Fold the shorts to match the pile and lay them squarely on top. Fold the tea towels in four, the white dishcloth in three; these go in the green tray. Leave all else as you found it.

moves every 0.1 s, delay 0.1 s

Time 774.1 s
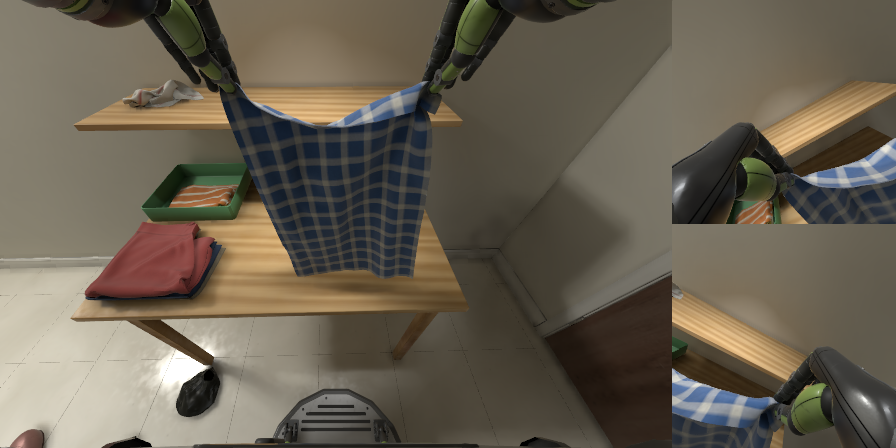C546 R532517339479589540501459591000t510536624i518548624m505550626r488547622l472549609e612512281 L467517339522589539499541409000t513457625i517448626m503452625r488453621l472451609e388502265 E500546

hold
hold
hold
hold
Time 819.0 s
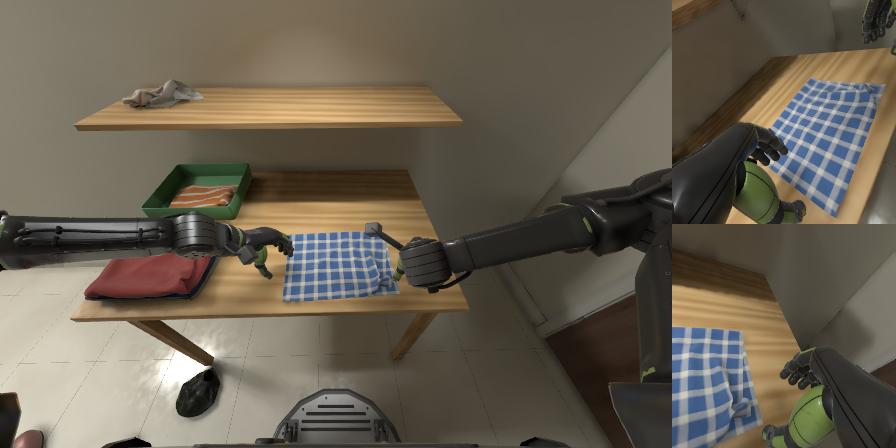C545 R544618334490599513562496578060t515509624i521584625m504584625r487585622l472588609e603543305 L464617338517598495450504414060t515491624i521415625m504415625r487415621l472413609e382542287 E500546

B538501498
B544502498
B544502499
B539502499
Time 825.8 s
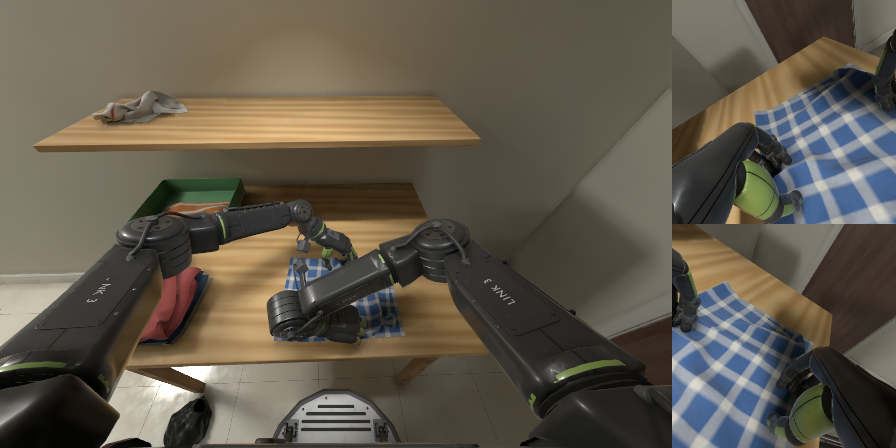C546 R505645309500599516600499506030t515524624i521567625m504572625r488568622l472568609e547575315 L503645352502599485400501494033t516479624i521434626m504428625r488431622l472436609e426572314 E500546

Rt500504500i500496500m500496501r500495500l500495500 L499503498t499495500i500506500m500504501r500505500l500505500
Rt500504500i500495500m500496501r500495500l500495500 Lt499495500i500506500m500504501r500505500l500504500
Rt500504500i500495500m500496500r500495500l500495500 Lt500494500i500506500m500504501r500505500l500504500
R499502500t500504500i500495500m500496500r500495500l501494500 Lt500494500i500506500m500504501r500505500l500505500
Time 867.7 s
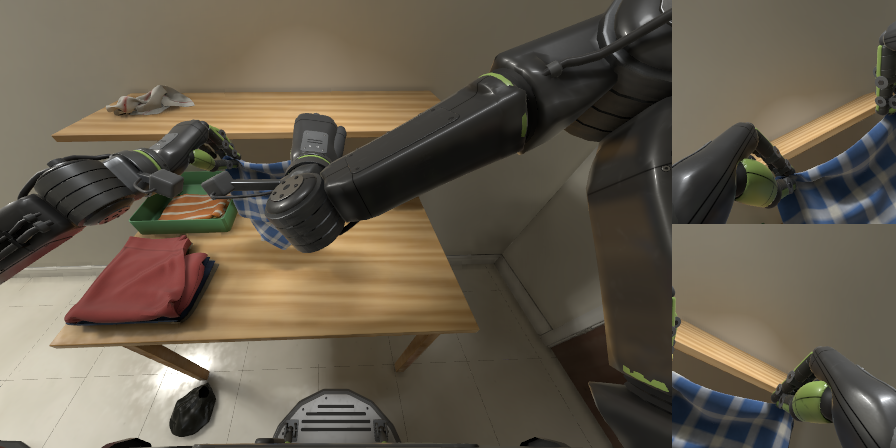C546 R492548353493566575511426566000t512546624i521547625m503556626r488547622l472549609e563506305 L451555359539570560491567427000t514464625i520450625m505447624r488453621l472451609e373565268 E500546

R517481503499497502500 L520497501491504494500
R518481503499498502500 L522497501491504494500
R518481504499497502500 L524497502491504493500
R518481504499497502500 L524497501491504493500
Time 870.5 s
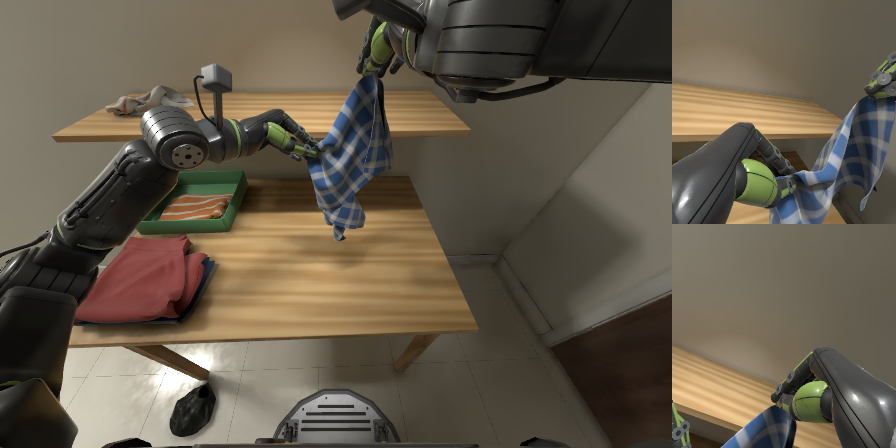C546 R514519360471570566507433574000t512546624i521547625m503556626r488547622l472549609e600506288 L489551360582556512500521402000t514464625i520450625m505447624r488453621l472451609e395572296 E500546

hold
hold
hold
hold
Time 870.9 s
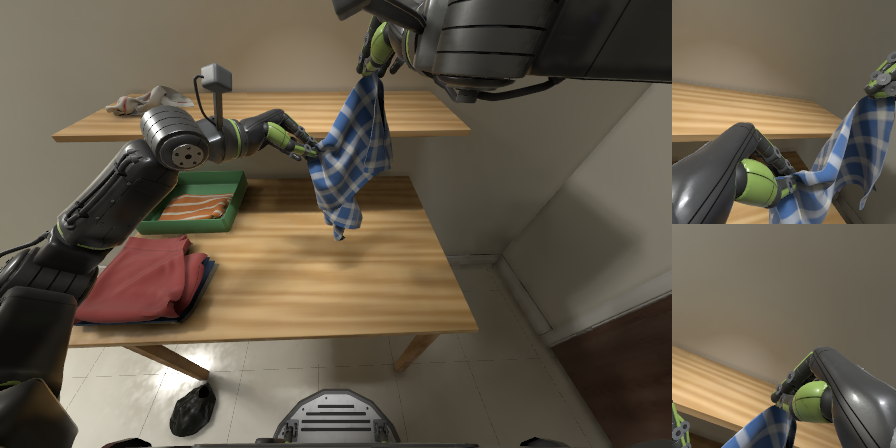C546 R514519360471570566507433574000t512546624i521547625m503556626r488547622l472549609e600506288 L489551360582556512500521402000t514464625i520450625m505447624r488453621l472451609e395572296 E500546

hold
hold
hold
hold
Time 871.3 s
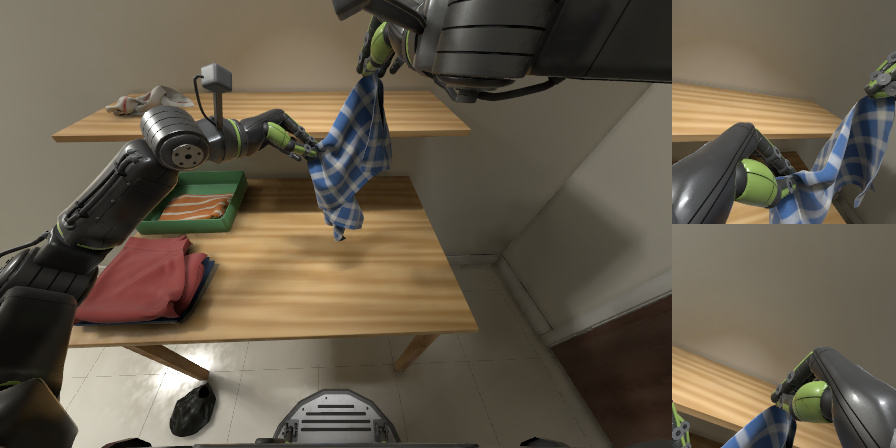C546 R514519360471570566507433574000t512546624i521547625m503556626r488547622l472549609e600506288 L489551360582556512500521402000t514464625i520450625m505447624r488453621l472451609e395572296 E500546

hold
hold
hold
hold
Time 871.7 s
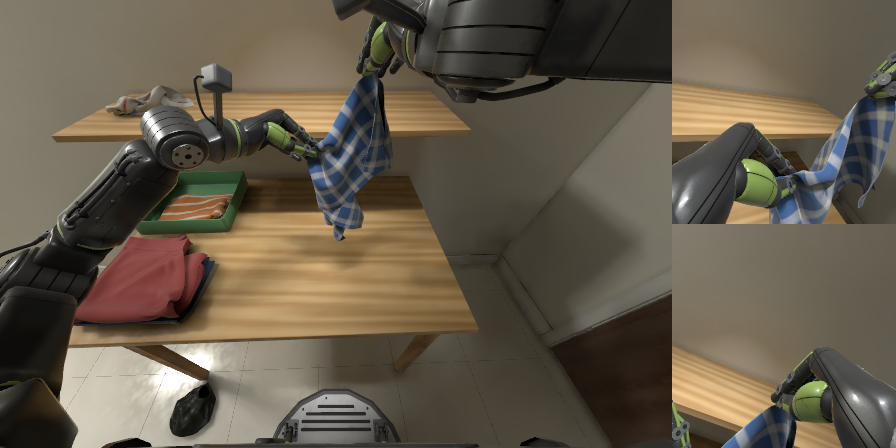C546 R514519360471570566507433574000t512546624i521547625m503556626r488547622l472549609e600506288 L489551360582556512500521402000t514464625i520450625m505447624r488453621l472451609e395572296 E500546

hold
hold
hold
hold
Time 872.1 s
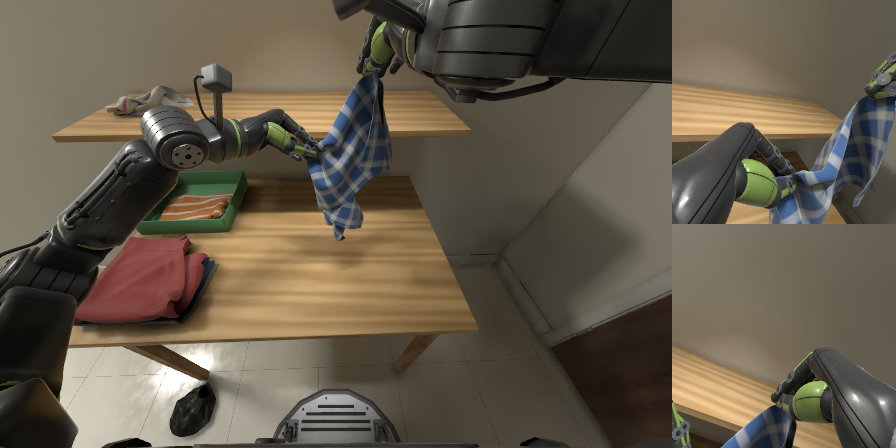C546 R514519360471570566507433574000t512546624i521547625m503556626r488547622l472549609e600506288 L489551360582556512500521402000t514464625i520450625m505447624r488453621l472451609e395572296 E500546

hold
Lt504481492i501506497m499497500r499492502l498492502
Lt502505499i502486502m499483502r499479502l498479502
Lt501522500i501474501m499479501r499468501l500472501
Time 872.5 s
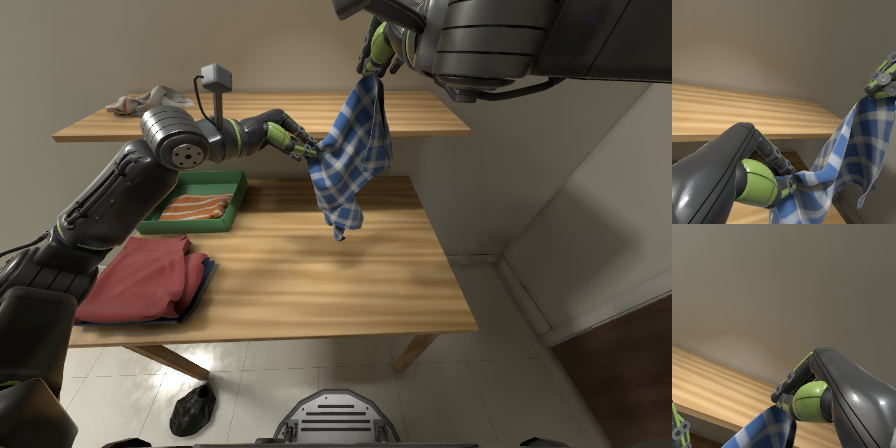C546 R514519360471570566507433574000t512546624i521547625m503556626r488547622l472549609e600506288 L489551360582556512500521402003t514463624i521449626m504442624r487444623l470443611e395572296 E500546

Lt501525500i500469499m500482501r500478499l502479499
Li500479497m500486500r501490498l502488499
Lt500508499i500490498m500492500r501495499l501492498
Lt500501500m500496500l501495499
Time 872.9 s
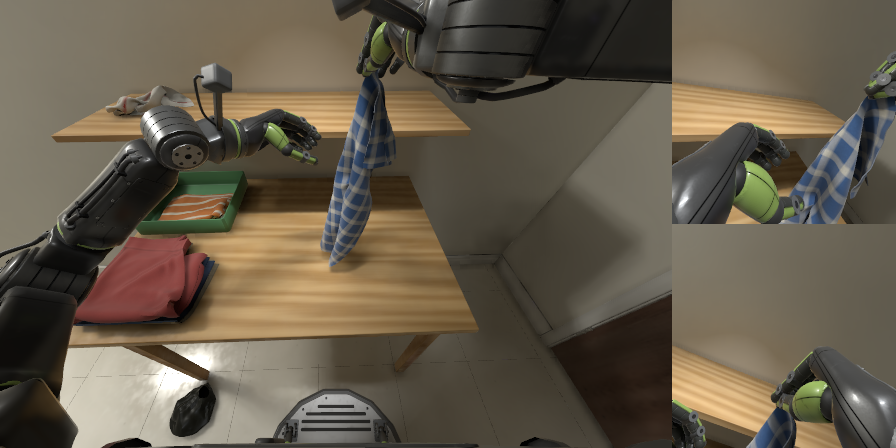C546 R514519360471570566507433574000t512546624i521547625m503556626r488547622l472549609e600506288 L489551360582556512500521402052t515487624i521420625m504420625r487422622l472420610e395572296 E500546

hold
hold
hold
hold
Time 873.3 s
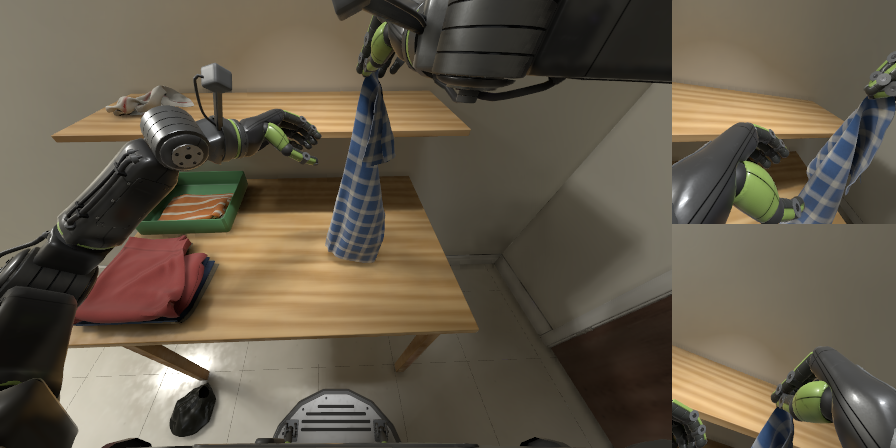C546 R514519360471570566507433574000t512546624i521547625m503556626r488547622l472549609e600506288 L489551360582556512500521402052t515487625i521420625m504420625r487419622l473417609e395572296 E500546

hold
hold
hold
hold
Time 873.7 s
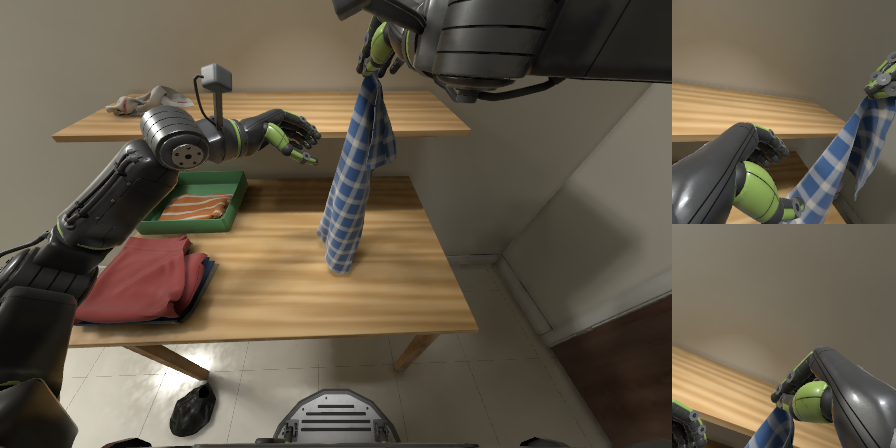C546 R514519360471570566507433574000t512546624i521547625m503556626r488547622l472549609e600506288 L489551360582556512500521402052t515487625i521420625m504420625r487419622l473417609e395572296 E500546

hold
hold
hold
L495499495498500496500
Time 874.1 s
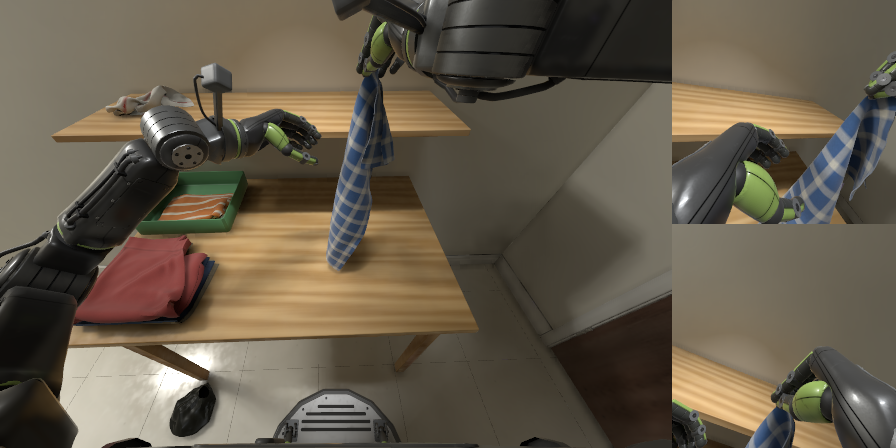C546 R514519360471570566507433574000t512546624i521547625m503556626r488547622l472549609e600506288 L489551360582556512500521402052t515487625i521420625m504420625r487419622l473417609e395572296 E500546

L490499492497499492500
L487500490497499490500
L487500490497499489500
L487501489496499488500
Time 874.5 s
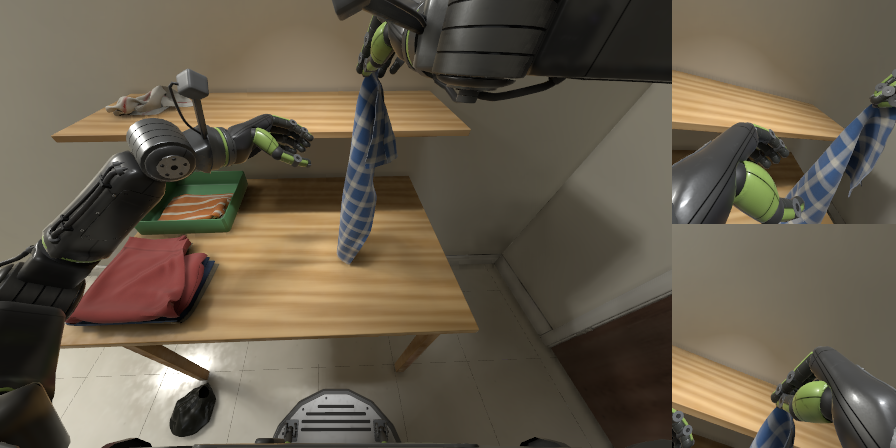C546 R514519360471570566507433574000t512546624i521547625m503556626r488547622l472549609e600506288 L484551357589544511504516401052t515487625i521420625m504420625r487419622l473417609e390576290 E500546

L488501489496499488500
L490501489497499487500
L492502488497499486500
L493503488496499487500
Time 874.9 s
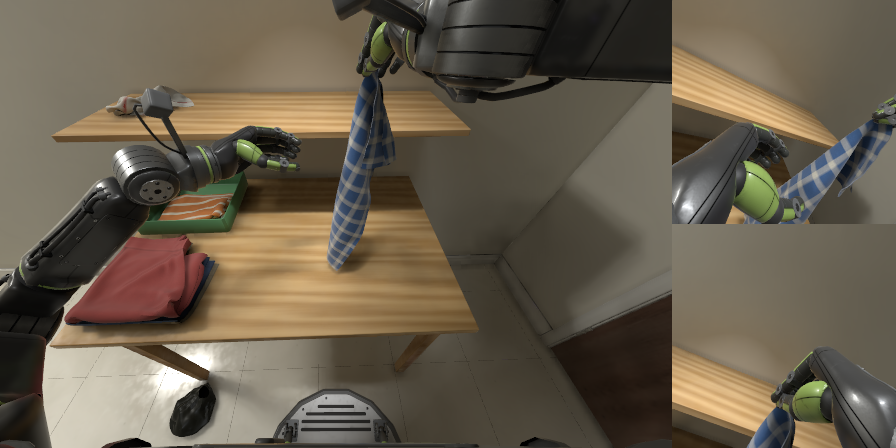C546 R514519360471570566507433574000t512546624i521547625m503556626r488547622l472549609e600506288 L480551353595529511508510401052t515487625i521420625m504420625r487419622l473417609e386579283 E500546

L494503489497498487500e493509481
L495504490498498488500
L497504491498499489500
L498504492498498490500
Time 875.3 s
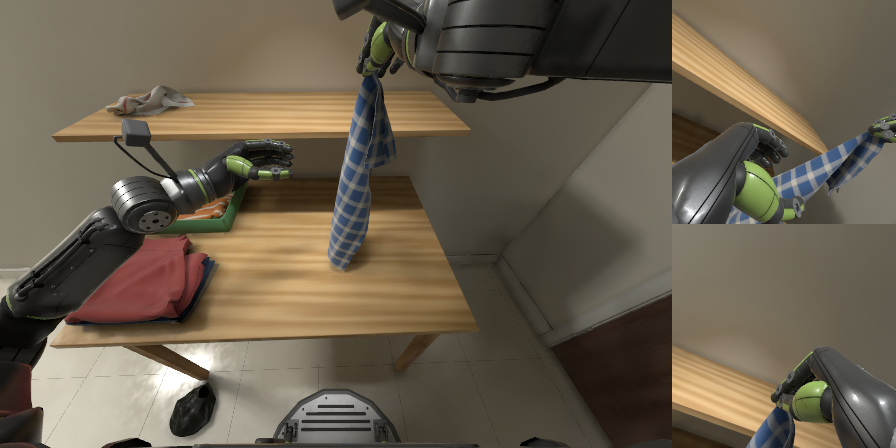C546 R514519360471570566507433574000t512546624i521547625m503556626r488547622l472549609e600506288 L477553348599509513513504401052t515487625i521420625m504420625r487419622l473417609e383585272 E500546

L499504493498498491500
L500502495498499494500
hold
hold
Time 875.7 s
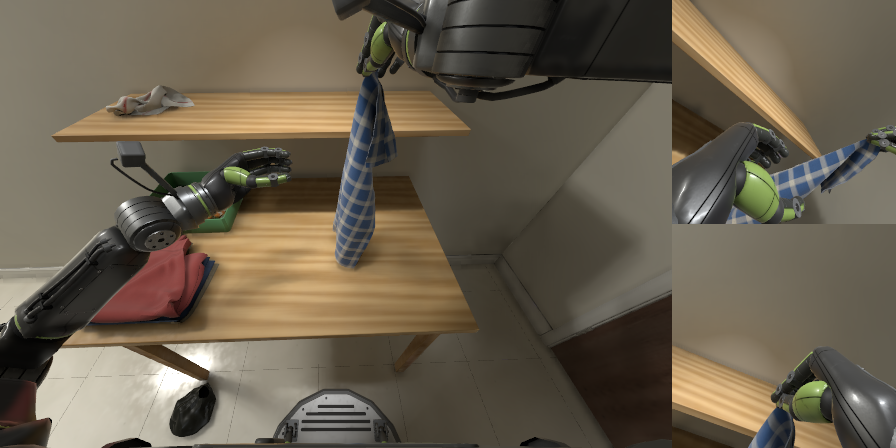C546 R514519360471570566507433574000t512546624i521547625m503556626r488547622l472549609e600506288 L477554346599500515515500401052t515487625i521420625m504420625r487419622l473417609e384590269 E500546

hold
hold
hold
hold
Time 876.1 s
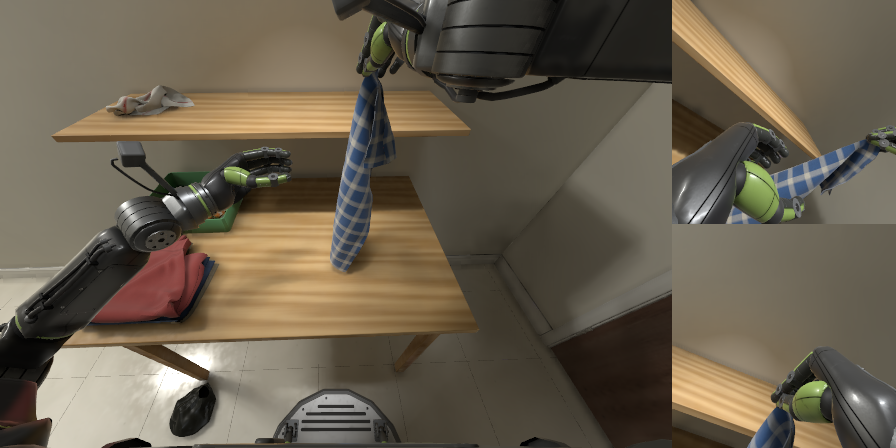C546 R514519360471570566507433574000t512546624i521547625m503556626r488547622l472549609e600506288 L477554346599500515515500401052t515487625i521420625m504420625r487419622l473417609e384590269 E500546

hold
hold
hold
hold
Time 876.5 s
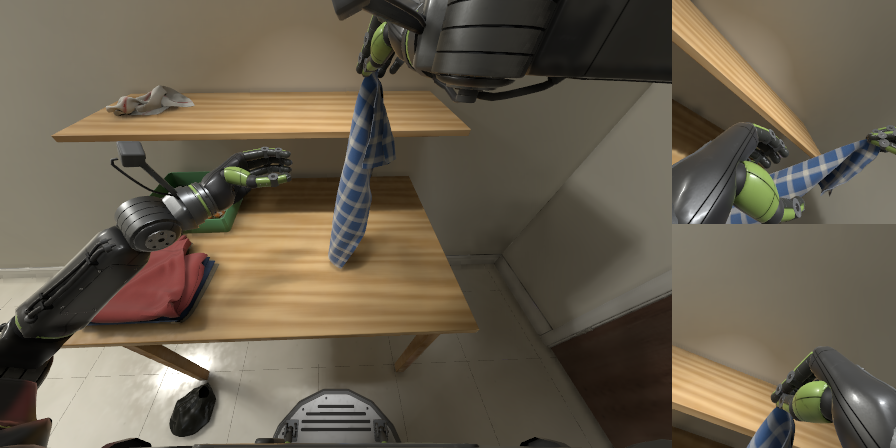C546 R514519360471570566507433574000t512546624i521547625m503556626r488547622l472549609e600506288 L477554347599500515515500401052t515487625i521420625m504420625r487419622l473417609e384590269 E500546

hold
hold
hold
hold
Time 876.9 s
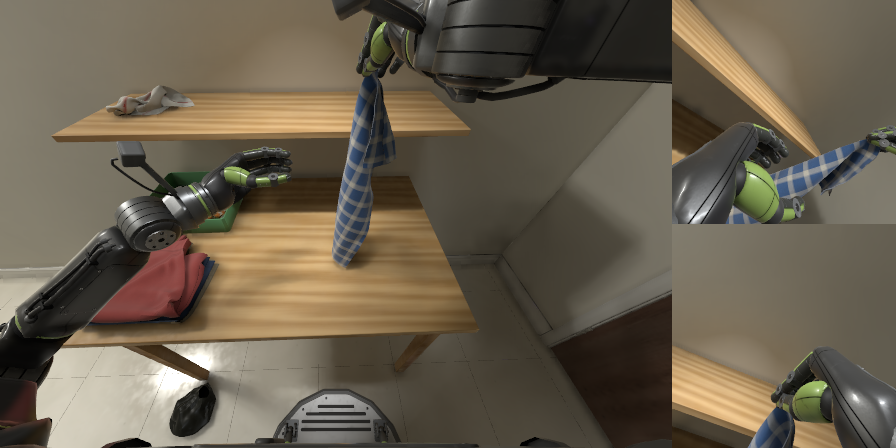C546 R514519360471570566507433574000t512546624i521547625m503556626r488547622l472549609e600506288 L477554347599500515515500401052t515487625i521420625m504420625r487419622l473417609e384590269 E500546

hold
hold
hold
hold
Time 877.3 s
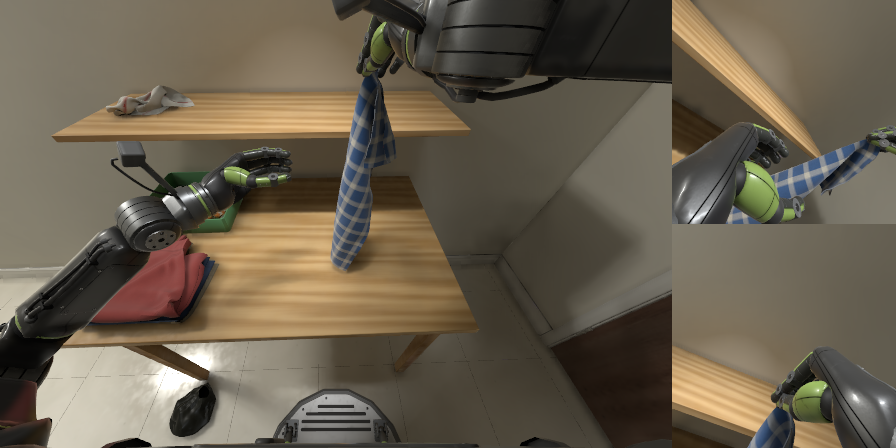C546 R514519360471570566507433574000t512546624i521547625m503556626r488547622l472549609e600506288 L477554347599500515515500401052t515487625i521420625m504420625r487419622l473417609e384590269 E500546

hold
hold
hold
hold
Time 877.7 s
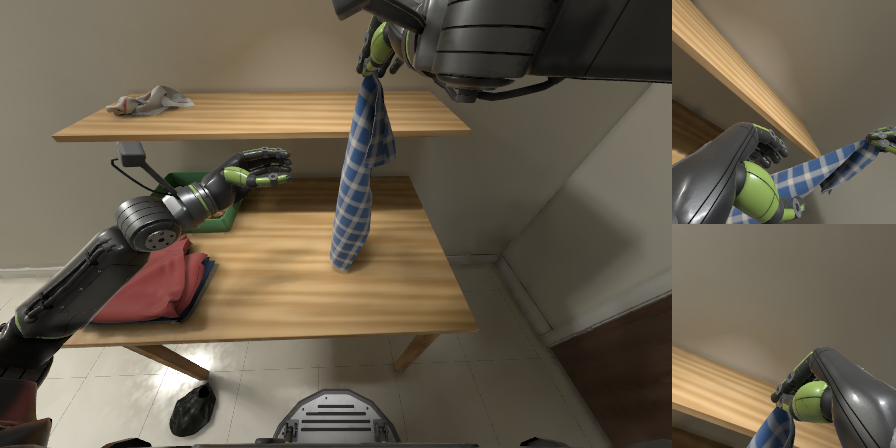C546 R514519360471570566507433574000t512546624i521547625m503556626r488547622l472549609e600506288 L477554347599500515515500401052t515487625i521420625m504420625r487419622l473417609e384590269 E500546

hold
hold
hold
hold
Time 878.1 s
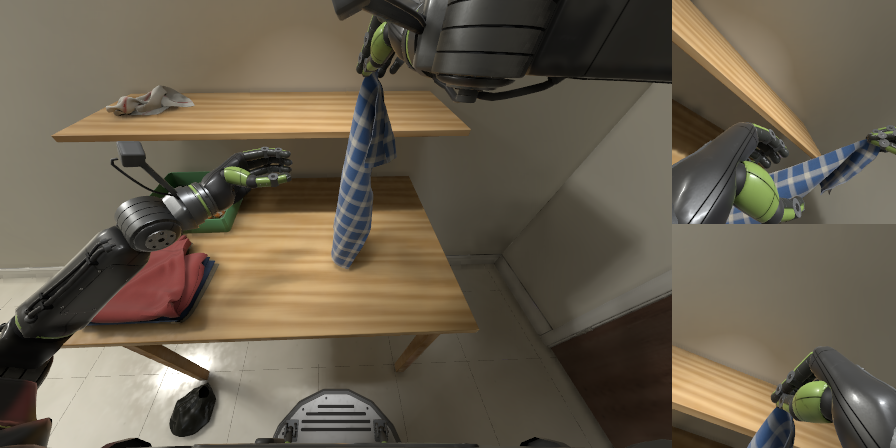C546 R514519360471570566507433574000t512546624i521547625m503556626r488547622l472549609e600506288 L477554347599500515515500401052t515487625i521420625m504420625r487419622l473417609e384590269 E500546

hold
hold
hold
hold
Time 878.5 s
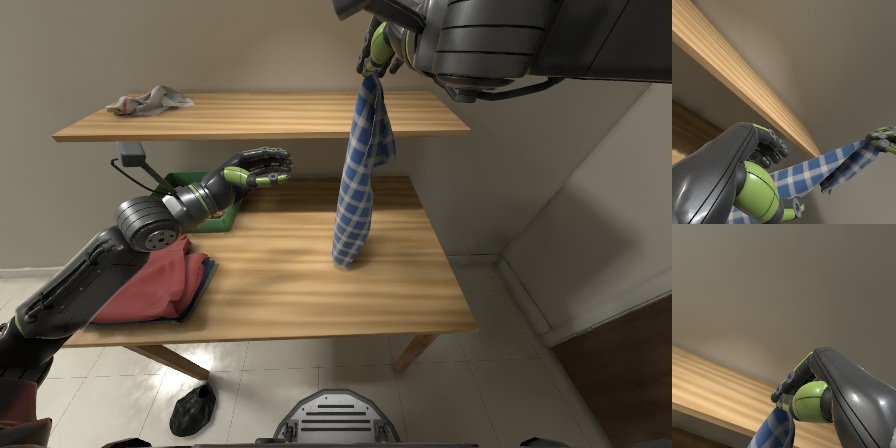C546 R514519360471570566507433574000t512546624i521547625m503556626r488547622l472549609e600506288 L477554347599500515515500401052t515487625i521420625m504420625r487419622l473417609e384590269 E500546

hold
hold
hold
hold
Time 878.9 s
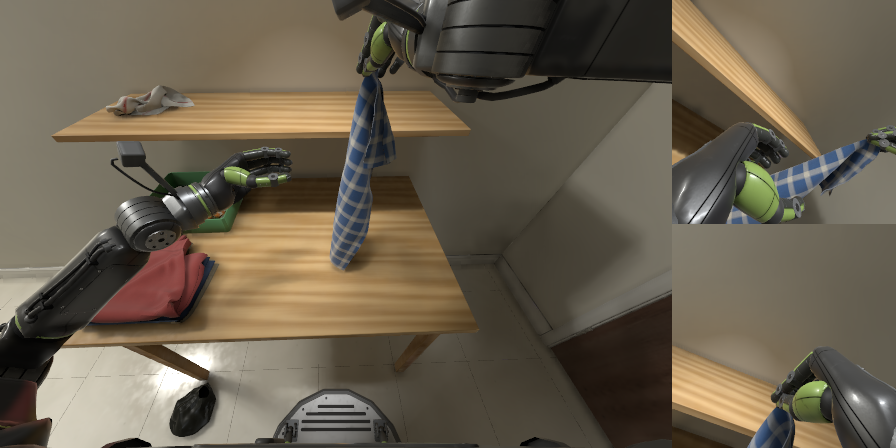C546 R514519360471570566507433574000t512546624i521547625m503556626r488547622l472549609e600506288 L477554347599500515515500401052t515487625i521420625m504420625r487419622l473417609e384590269 E500546

hold
hold
hold
hold
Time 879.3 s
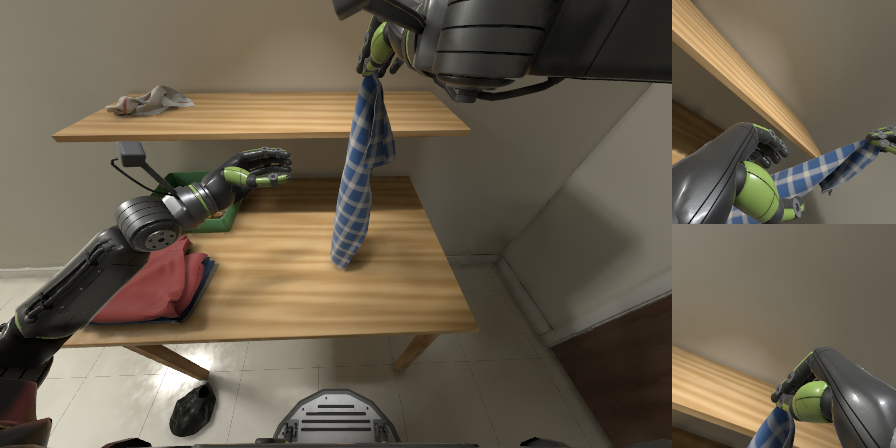C546 R514519360471570566507433574000t512546624i521547625m503556626r488547622l472549609e600506288 L477554347599500515515500401052t515487625i521420625m504420625r487419622l473417609e384590269 E500546

hold
hold
hold
hold
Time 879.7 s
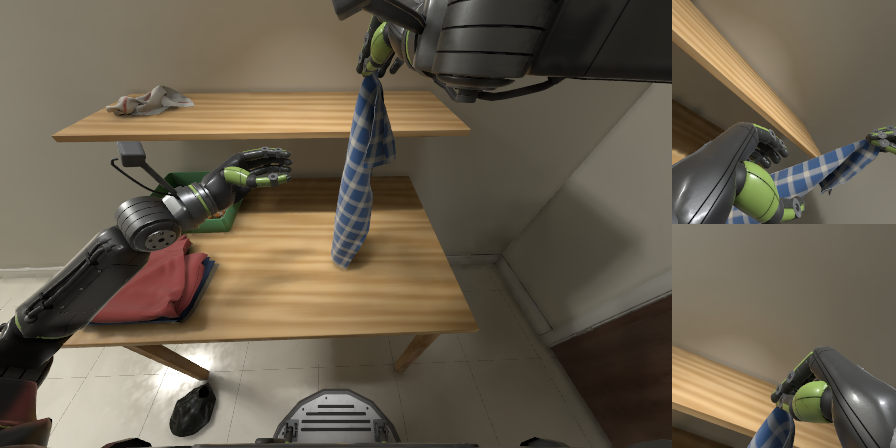C546 R514519360471570566507433574000t512546624i521547625m503556626r488547622l472549609e600506288 L477554347599500515515500401052t515487625i521420625m504420625r487419622l473417609e384590269 E500546

hold
hold
hold
hold
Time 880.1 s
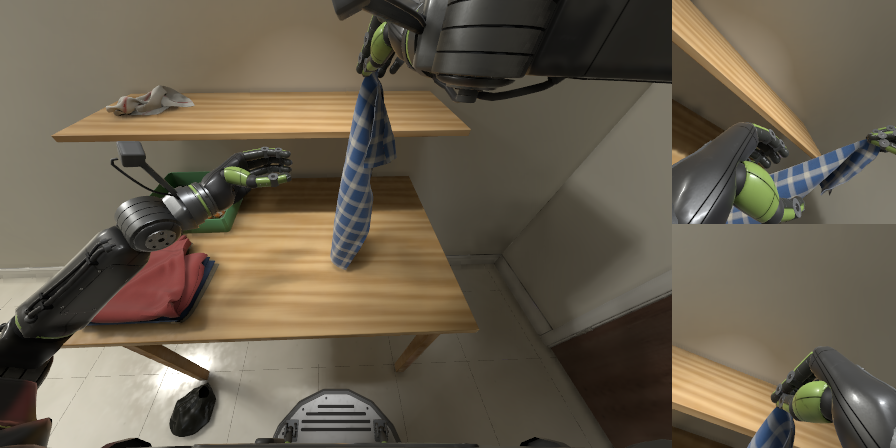C546 R514519360471570566507433574000t512546624i521547625m503556626r488547622l472549609e600506288 L477554347599500515515500401052t515487625i521420625m504420625r487419622l473417609e384590269 E500546

hold
hold
L509500493501496501500t500494500i500505500m500505500r500505500l500504500
L516500489501492501500
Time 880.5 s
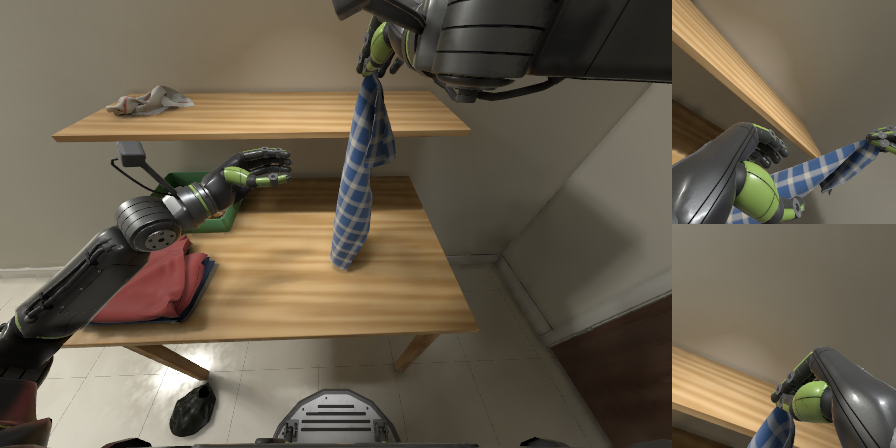C546 R514519360471570566507433574000t512546624i521547625m503556626r488547622l472549609e600506288 L478554346599501517517500401050t515486625i521420625m504421625r487420622l473418609e386592270 E500546

L520498488500489500500t500494500i500505500m500505500r500505500l500504500
L522498489500488500500t500499500i500500501m500501500r500503500l500504500
L525498490500487500500t500492499i500504500m500502500
L527499493500486500500t500499500i500503500m500502500
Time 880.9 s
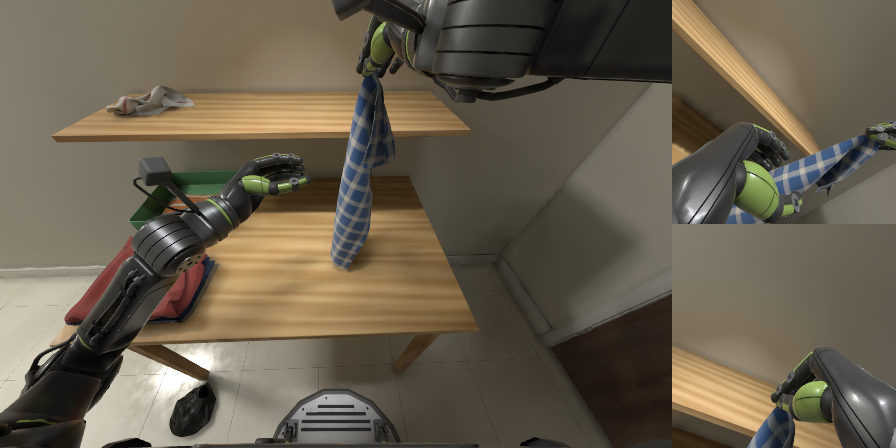C546 R514519360471570566507433574000t512546624i521547625m503556626r488547622l472549609e600506288 L487554342594501534534500406040t515480624i521424626m504425625r488426622l473424609e404608275 E500546

L528498495500487500500t500493499i500505499m500503500
L529498497500489500500t500503500i500501500m500501500e552515517
L528498499501490500500i500499500e546509514
L526499500500491500500e538503514
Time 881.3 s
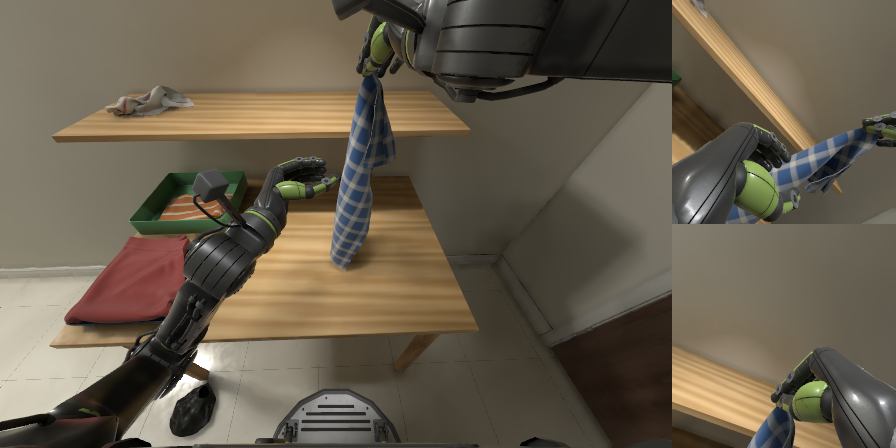C546 R514519360471570566507433574000t512546624i521547625m503556626r488547622l472549609e599506288 L499554342586500551551500414036t515478624i521428625m504427625r488426622l473424609e427615282 E500546

L524499500500492500500i500499500e529496516
L521499500500493500500e521493515
L513499500500496500500e512495510
hold
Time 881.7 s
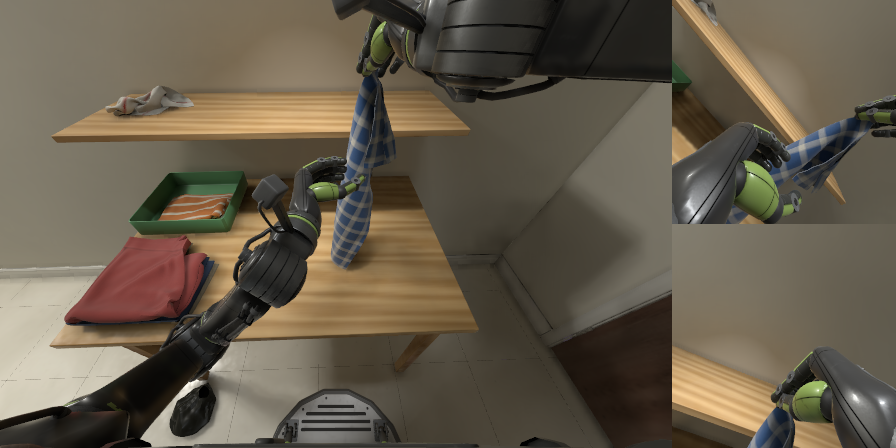C546 R514519360471570566507433574000t512546624i521547625m503556626r488547622l472549609e599506288 L508554342581500559559500419038t515480624i521427625m504427625r488426622l473424609e436613288 E500546

hold
hold
hold
L499499499
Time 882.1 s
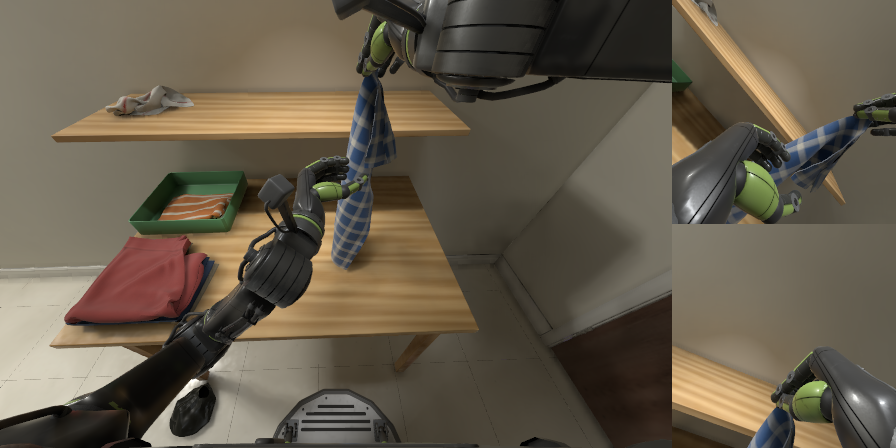C546 R514519360471570566507433574000t512546624i521547625m503556626r488547622l472549609e599506288 L508554342581500559559500419038t515480624i521427625m504427625r488426622l473424609e437613288 E500546

L498499499
hold
hold
hold
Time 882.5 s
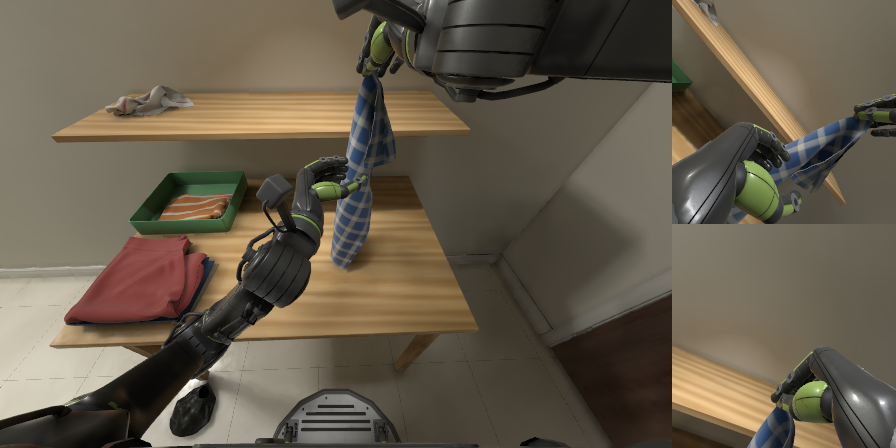C546 R514519360471570566507433574000t512546624i521547625m503556626r488547622l472549609e599506288 L507554342581500559559500419038t515480624i521427625m504427625r488426622l473424609e436613288 E500546

hold
hold
hold
hold
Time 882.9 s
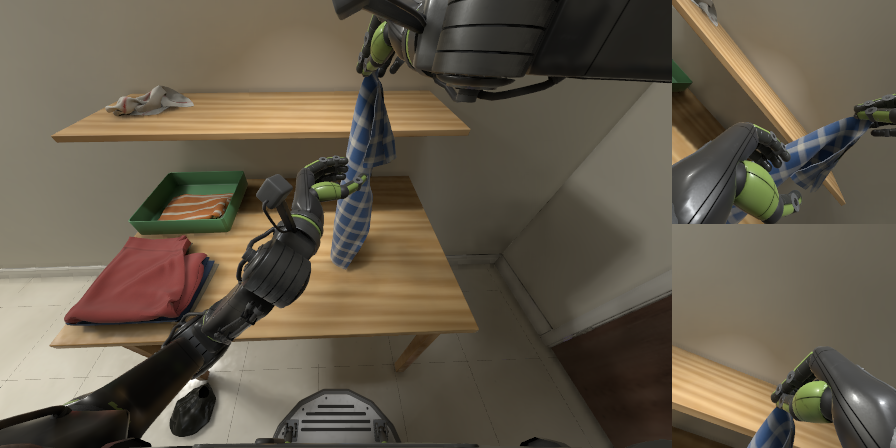C546 R514519360471570566507433574000t512546624i521547625m503556626r488547622l472549609e599506288 L507554342581500559559500419038t515480624i521427625m504427625r488426622l473424609e436613288 E500546

L502499501e498497504
L505498504e498493508
L506498505e499492509
L507499505e500493509
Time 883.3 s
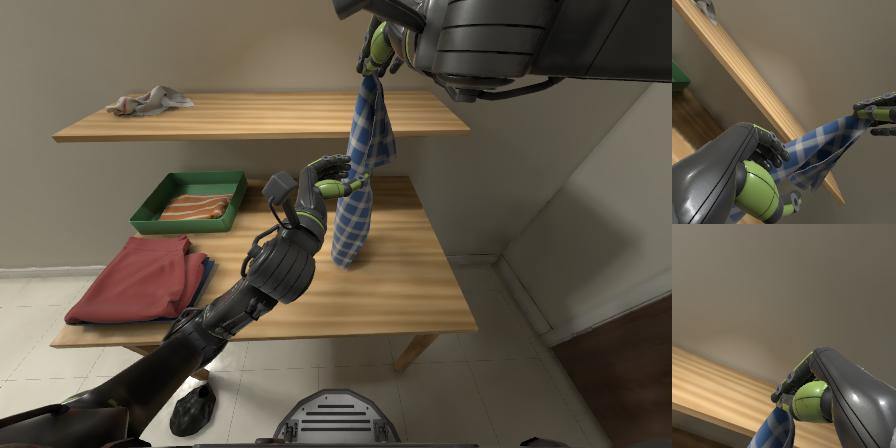C546 R514519360471570566507433574000t512546624i521547625m503556626r488547622l472549609e599506288 L509553344581500559559500419038t515480624i521427625m504427625r488426622l473424609e436611291 E500546

L508498505e503494507
L509498504e506496505
L509498504500503500500
L509498503500506500500
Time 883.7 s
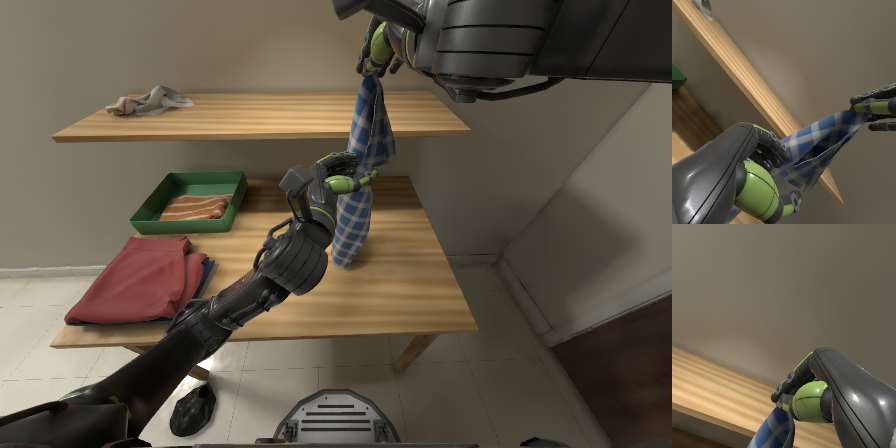C546 R514519360471570566507433574000t512546624i521547625m503556626r488547622l472549609e599506288 L513553347582500558558500418038t515480624i521427625m504427625r488426622l473424609e437609293 E500546

L507498503500507500500
L505498501500506500500
L503498500500504499500
hold
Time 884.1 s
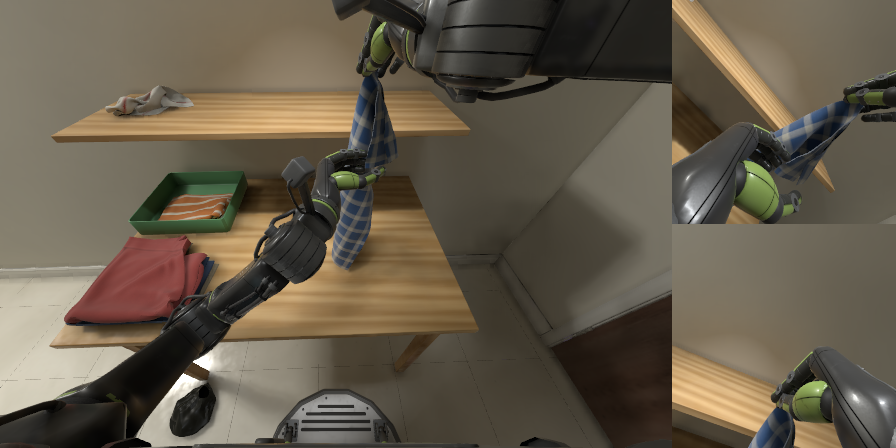C546 R514519360471570566507433574000t512546624i521547625m503556626r488547622l472549609e599506288 L517553347586500550550500414038t515480624i521427625m504427625r488426622l473424609e436608294 E500546

L499499499500500500500
hold
hold
hold
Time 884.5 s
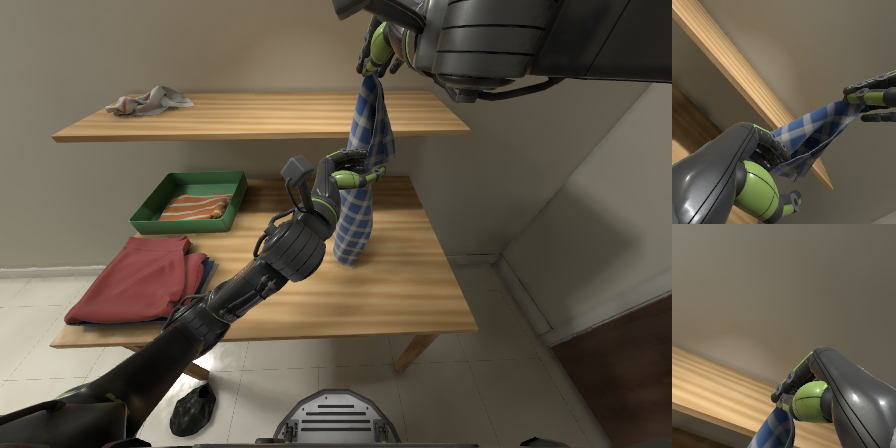C546 R514519360471570566507433574000t512546624i521547625m503556626r488547622l472549609e599506288 L516553348586500550550500414038t515480624i521427625m504427625r488426622l473424609e436608294 E500546

hold
hold
hold
hold
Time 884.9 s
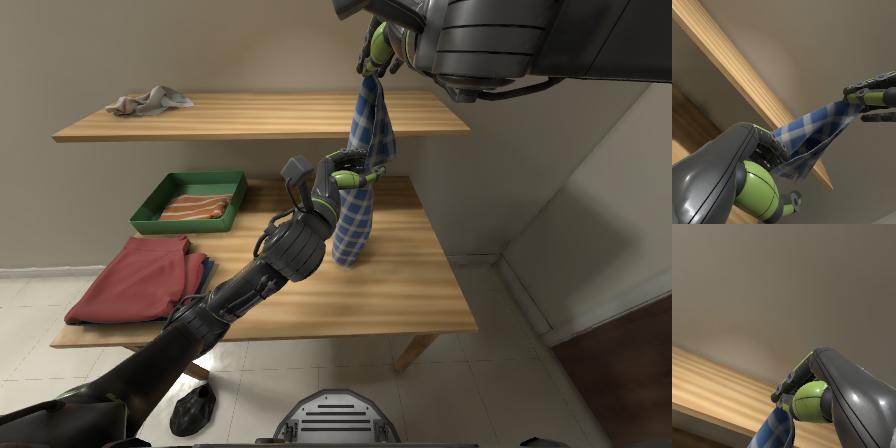C546 R514519360471570566507433574000t512546624i521547625m503556626r488547622l472549609e599506288 L516553348586500550550500414038t515480624i521427625m504427625r488426622l473424609e436608294 E500546

hold
hold
hold
hold
